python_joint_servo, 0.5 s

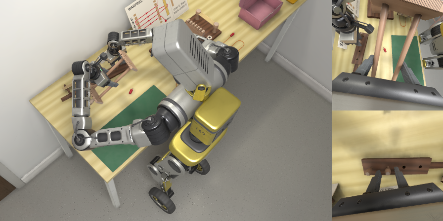R joints 74 2 -93 43 -98 76 -138, 556 -38 50, 0 0 -100, 0 100 0, 37. L joints 57 40 -46 100 -83 93 -52, 424 110 227, -15 -56 -82, -97 26 0, 72. Torso joints 459. Base. Camera -266 623 1557, 26 -38 -89, -74 -67 6
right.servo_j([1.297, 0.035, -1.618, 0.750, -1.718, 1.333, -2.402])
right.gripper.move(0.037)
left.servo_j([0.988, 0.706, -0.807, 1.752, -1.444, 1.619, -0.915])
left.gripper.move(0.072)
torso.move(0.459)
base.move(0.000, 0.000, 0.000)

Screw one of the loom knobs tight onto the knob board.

right.servo_j([1.274, 0.015, -1.624, 0.708, -1.724, 1.307, -2.422])
left.servo_j([0.988, 0.707, -0.806, 1.752, -1.443, 1.619, -0.915])
left.gripper.move(0.064)
